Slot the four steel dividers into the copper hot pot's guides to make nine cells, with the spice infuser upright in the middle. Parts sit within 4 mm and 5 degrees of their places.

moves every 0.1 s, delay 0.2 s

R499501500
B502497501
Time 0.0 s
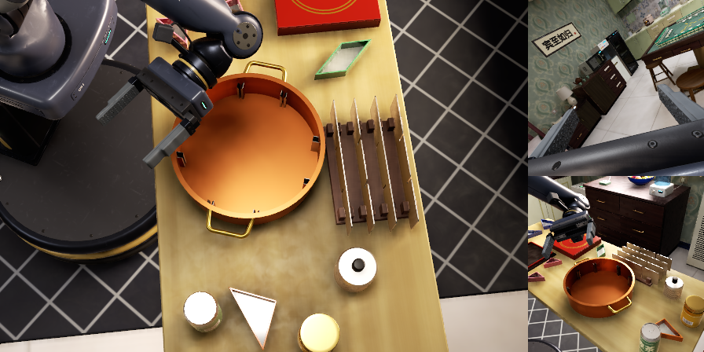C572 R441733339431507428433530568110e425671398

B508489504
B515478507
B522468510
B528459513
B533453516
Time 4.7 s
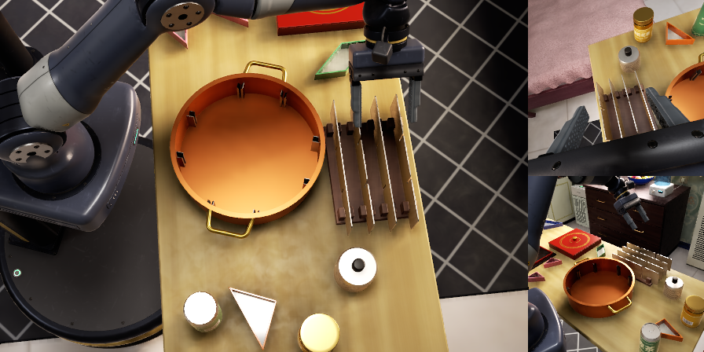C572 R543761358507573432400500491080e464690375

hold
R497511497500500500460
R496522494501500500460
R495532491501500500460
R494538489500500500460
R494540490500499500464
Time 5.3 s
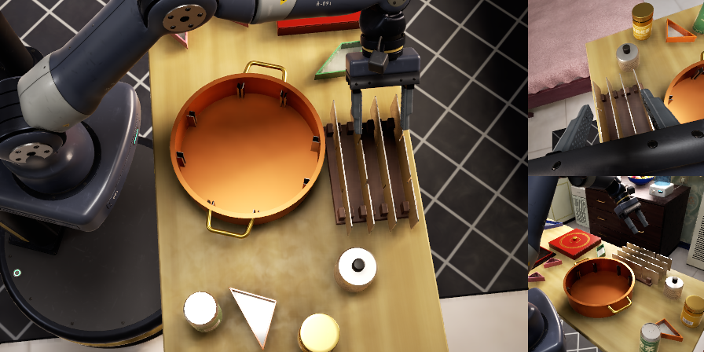C572 R542767356507573432400500491063e465690375

R495536491
R496527493
R497518495
R498509497
hold
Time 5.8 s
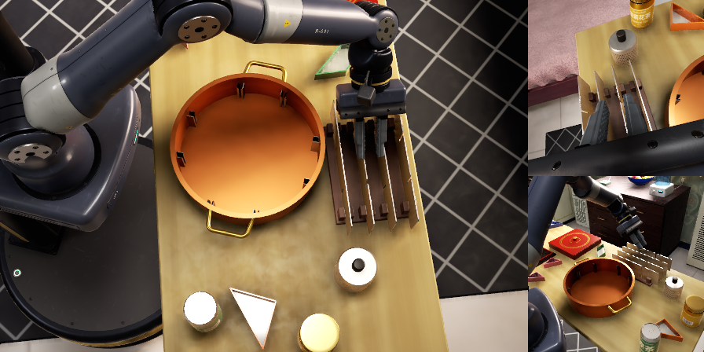C572 R540785352507573432401500490022e469695374

hold
R499510500
R500521500
R500529500
R500530500
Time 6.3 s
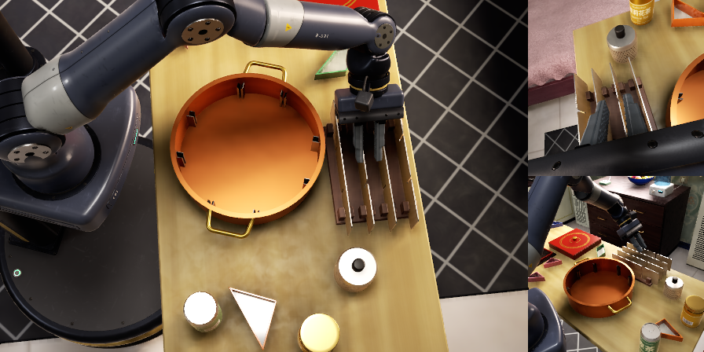C572 R540789351507573432401500490022e470697374

R499529500
R499526500
R499521500
R499515500
R499508499
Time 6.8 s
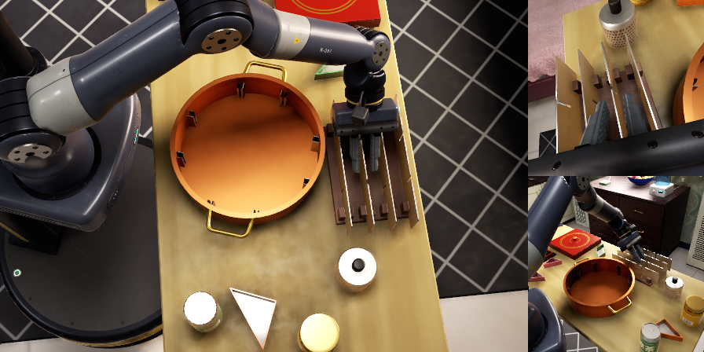C572 R540804352507573432401500490022e476706375

R499503499
hold
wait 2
R499500500500501500478
hold
R499500499500500500500
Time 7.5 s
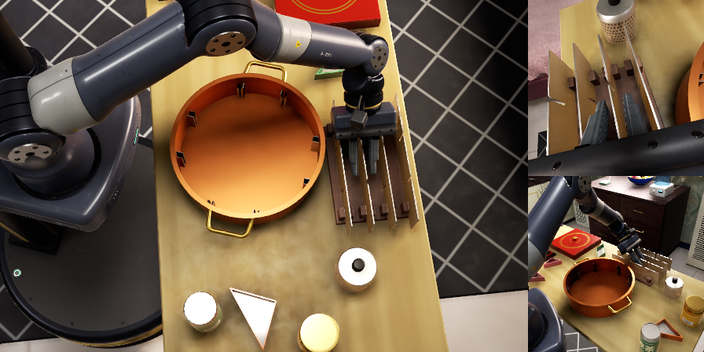C572 R540807352507573432400500490022e477708376

hold
hold
hold
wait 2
R499488499
R499474500
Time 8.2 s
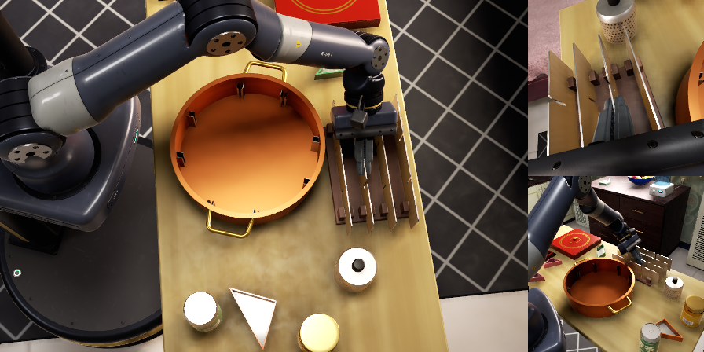C572 R540807352507573432400500490001e477708376

R499459500
R497453500
R486455502500502500500
R472463504500504500500
R458478506500506500500
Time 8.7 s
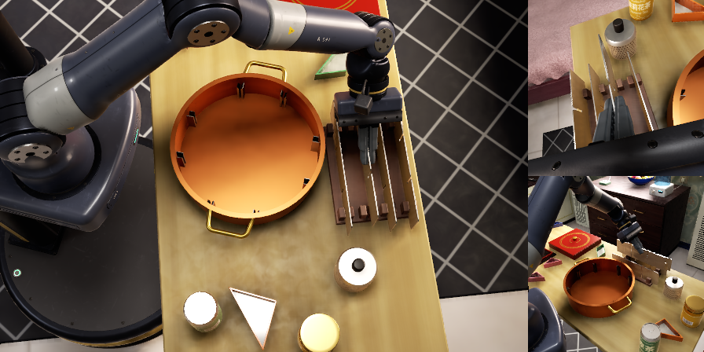C572 R539789352506573432400500491001e472699374

R449491507500507500500
R445498508500507500500
R445500508500508500500
R445500508500508500500
R445500508500508500500
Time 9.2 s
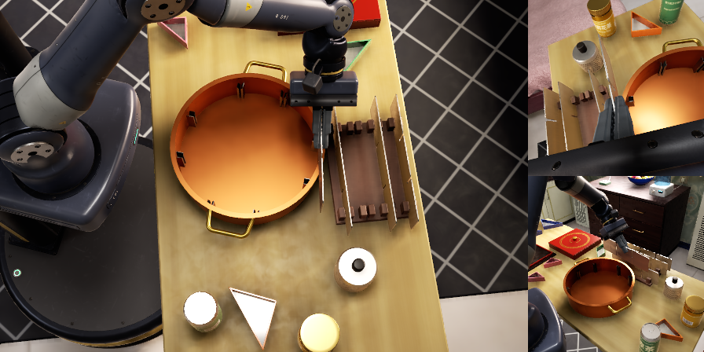C572 R515781356499573432400500502001e458684375

R444500508500508500500
R445501508500507500500
R448503507500507500500
R452504507500507501500
R464507505500505501500
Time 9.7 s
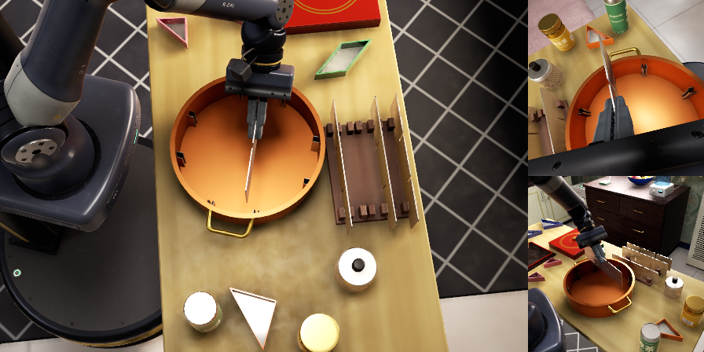C572 R486781360490573433401501515001e446675377

R478509503500503500500
R489507501500502500500
hold
hold
hold
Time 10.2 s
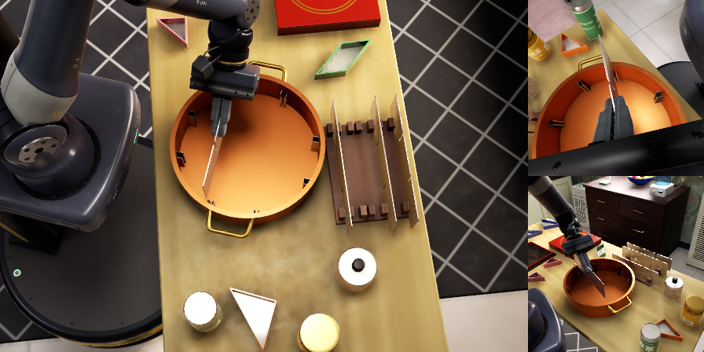C572 R472784363485573433402500522001e441673379

hold
hold
R500501500
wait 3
R501509500
R502518500
R502521499
